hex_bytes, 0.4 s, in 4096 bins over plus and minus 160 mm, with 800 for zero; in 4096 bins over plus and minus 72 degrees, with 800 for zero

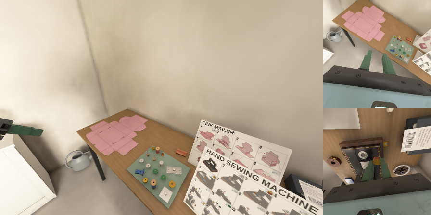R 635 506 129, 15 98 -12, 50 3 86, 20. L -400 215 264, 18 73 66, 97 0 -26, 30. Base. Camera 1463, 0 45 89, 100 0 0

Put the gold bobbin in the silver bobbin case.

78358CAD57FE7E48A6DB7800800800800800800B99800800800
